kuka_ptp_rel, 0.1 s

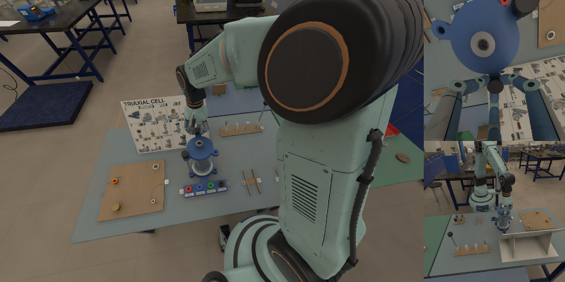R joints -24 19 101 -2 55 -22, 440 195 232, 0 1 -100, 69 72 1, 23, tips 0 -18 146, 18 10 146, -17 10 146. Torso joints 304. Base. Camera 41 198 718, 56 -9 -82, -16 -99 0

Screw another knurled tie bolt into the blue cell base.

PTP_REL {A1 -0.07, A2 0.03, A3 0.05, A4 0.09, A5 -0.03, A6 12.41}
GRIP(7.6)
SET_thumb({thumb_x 0.0, thumb_y 1.0, thumb_z -1.0})
SET_middle({middle_x 0.3, middle_y -0.7, middle_z -1.0})
